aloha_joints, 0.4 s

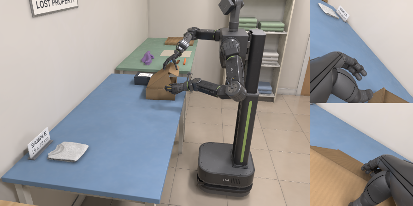R joints 87 36 -96 121 48 -67 96, 476 -10 199, -5 29 -96, 100 7 -3, 81, tips 12 -9 104, 17 87 105, 3 88 105, -11 89 102, -24 87 86. L joints -19 57 -19 132 149 40 -10, 456 234 155, 73 -66 -19, -63 -75 19, 27, tips 13 -19 105, 20 -59 105, 5 -59 105, -9 -34 55, -18 -33 50. Torso joints 754. Base. Camera 227 1909 821, 17 -89 -42, -98 -19 -1
[-0.328, 0.989, -0.327, 2.301, 2.601, 0.705, -0.173, 0.33, 0.013, -0.019, 0.105, 0.020, -0.059, 0.105, 0.005, -0.059, 0.105, -0.009, -0.034, 0.055, -0.018, -0.033, 0.050, 1.527, 0.629, -1.683, 2.113, 0.841, -1.163, 1.684, 1.00, 0.012, -0.009, 0.104, 0.017, 0.087, 0.105, 0.003, 0.088, 0.105, -0.011, 0.089, 0.102, -0.024, 0.087, 0.086, 0.754, 0.000, 0.000, 0.000]

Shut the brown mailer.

[-0.327, 0.989, -0.327, 2.301, 2.601, 0.705, -0.173, 0.33, 0.012, -0.020, 0.105, 0.020, -0.059, 0.105, 0.005, -0.059, 0.105, -0.009, -0.034, 0.055, -0.017, -0.033, 0.049, 1.487, 0.642, -1.706, 2.168, 0.695, -1.179, 1.747, 1.00, 0.013, -0.009, 0.104, 0.017, 0.087, 0.105, 0.003, 0.088, 0.105, -0.011, 0.089, 0.102, -0.024, 0.087, 0.086, 0.754, 0.000, 0.000, 0.000]
